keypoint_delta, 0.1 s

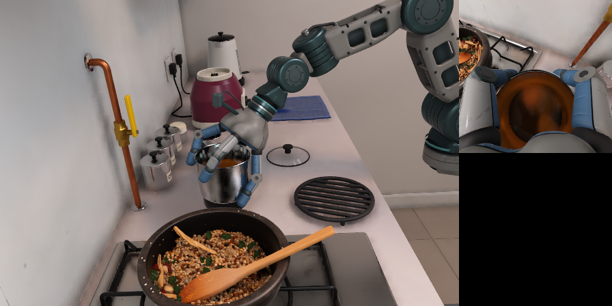R -69 406 698, -65 70 -29, 17 51 85, 117, tips 0 -56 155, 56 0 156, 0 80 158, -81 0 158. Camera 520, -4 45 89, 100 8 0

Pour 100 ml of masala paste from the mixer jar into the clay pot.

R500498499503508514499492489t500531493i454500486m500442495r557500496
